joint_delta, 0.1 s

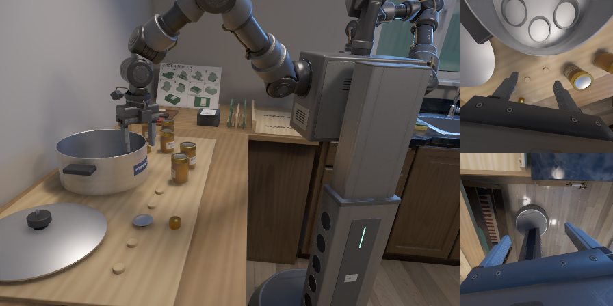R joints 139 28 -97 131 -71 43 -162, 353 -160 335, 0 0 -100, 0 -100 0, 110. L joints 35 143 -93 109 -38 27 -77, -21 700 178, 0 0 -100, 59 -81 0, 72. Torso joints 747. Base. Camera -896 619 508, 91 -20 -37, -19 -98 7

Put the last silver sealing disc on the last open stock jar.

R500500500501500500501500 L558526408465498501557500
